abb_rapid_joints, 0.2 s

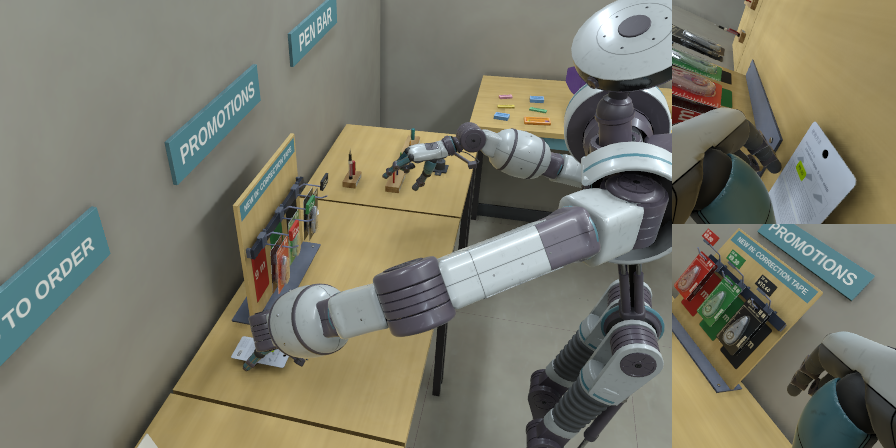R joints -2 42 16 125 60 -42 -23, 582 -373 171, 55 11 -83, 72 45 53, 66, tips 22 -1 153, 21 116 155, 8 55 93. L joints 103 46 -130 75 -6 23 44, 814 303 25, 54 0 -84, -1 100 -1, 64, tips 22 0 153, 22 -114 154, 9 -54 93. Torso joints 545. Base. Camera 247 1332 1183, 26 -79 -56, -96 -29 -4
T_ROB_R: MoveAbsJ [-2.1,42.1,15.8,124.7,60.4,-41.9,-22.6], vmax, fine, tool0;
T_ROB_R: g_MoveTo 66.2;
T_ROB_R: Set_thumb [21.5,-1.1,153.1];
T_ROB_R: Set_index [21.2,116.5,154.8];
T_ROB_R: Set_middle [8.4,54.6,92.6];
T_ROB_L: MoveAbsJ [102.9,45.8,-130.3,75.1,-6.1,22.8,43.6], vmax, fine, tool0;
T_ROB_L: g_MoveTo 63.6;
T_ROB_L: Set_thumb [21.7,-0.2,153.4];
T_ROB_L: Set_index [21.8,-114.0,154.4];
T_ROB_L: Set_middle [8.8,-54.3,92.6];
Set_torso [544.9];
Set_base [0.0,0.0,0.0];

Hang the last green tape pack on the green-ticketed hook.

T_ROB_R: MoveAbsJ [-2.1,42.1,15.8,124.7,60.5,-41.9,-22.6], vmax, fine, tool0;
T_ROB_R: g_MoveTo 66.1;
T_ROB_R: Set_thumb [21.7,-0.7,153.2];
T_ROB_R: Set_index [22.0,116.3,154.7];
T_ROB_R: Set_middle [8.4,54.6,92.7];
T_ROB_L: MoveAbsJ [102.2,45.7,-129.9,74.6,-6.1,23.0,43.1], vmax, fine, tool0;
T_ROB_L: g_MoveTo 60.1;
T_ROB_L: Set_thumb [21.7,-2.2,153.4];
T_ROB_L: Set_index [20.8,-114.0,154.4];
T_ROB_L: Set_middle [8.8,-54.3,93.6];
